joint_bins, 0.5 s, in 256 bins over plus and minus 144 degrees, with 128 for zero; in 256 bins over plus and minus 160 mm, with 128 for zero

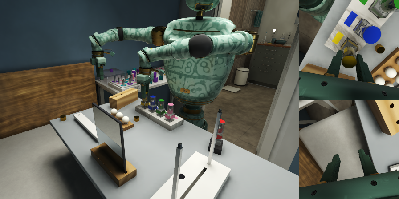R joints 83 89 -80 112 121 -104 77, 377 -467 958, -1 0 -100, 35 94 0, 42. L joints 99 -16 -105 85 118 -89 47, 341 -151 905, 1 0 -100, 98 18 1, 30. Torso joints 312. Base. Camera 1063 380 1275, -75 -52 -41, -58 82 2

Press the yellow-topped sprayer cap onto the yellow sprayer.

128 128 128 128 128 128 128 98 128 128 128 128 128 128 128 1 128 128 128 128
